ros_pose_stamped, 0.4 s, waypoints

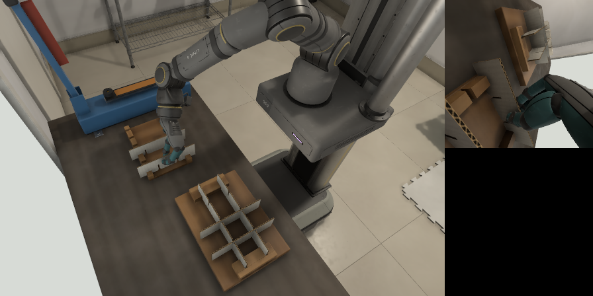R 526 -9 842, 47 0 -88, 1 100 0, 1, tips 13 31 105, 17 45 105, 4 44 106. Base. Camera 649 436 1503, -33 -49 -80, -86 51 5
pose: {position: {x: 0.5263, y: -0.0093, z: 0.8419}, orientation: {x: 0.003, y: 0.970, z: 0.000, w: 0.241}}
gripper: {position: 0.0007}
thumb: {thumb_x: 0.0125, thumb_y: 0.0312, thumb_z: 0.1045}
index: {index_x: 0.0174, index_y: 0.0448, index_z: 0.1054}
middle: {middle_x: 0.0037, middle_y: 0.0443, middle_z: 0.1058}
base: {forward: 0.0000, left: 0.0000, turn_left: 0.000}

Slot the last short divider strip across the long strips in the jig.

pose: {position: {x: 0.5266, y: -0.0098, z: 0.8575}, orientation: {x: 0.003, y: 0.970, z: 0.000, w: 0.241}}
gripper: {position: 0.0005}
thumb: {thumb_x: 0.0126, thumb_y: 0.0317, thumb_z: 0.1034}
index: {index_x: 0.0172, index_y: 0.0415, index_z: 0.1046}
middle: {middle_x: 0.0037, middle_y: 0.0444, middle_z: 0.1045}
base: {forward: 0.0001, left: 0.0000, turn_left: 0.000}
